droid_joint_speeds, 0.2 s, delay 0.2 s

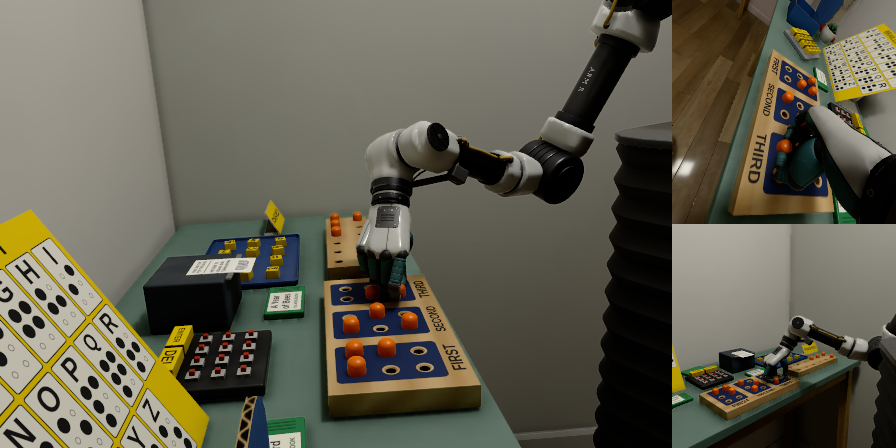R joints 14 16 98 41 -83 -39, 485 -245 29, 0 0 -100, 71 71 0, 11, tips 18 28 107, 18 65 108, 6 44 65, -10 41 58, -22 41 52. Torso joints 414. Base. Camera 945 370 365, -49 -83 -27, -85 52 -6

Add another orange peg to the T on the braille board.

[0.06, 0.09, 0.21, 0.08, -0.20, 0.18, 0.84, -0.005, 0.002, 0.000, 0.000, 0.000, 0.000, 0.000, 0.002, 0.029, 0.000, -0.015, 0.016, 0.000, -0.005, 0.021, 0.000, 0.000, 0.000, 0.00]
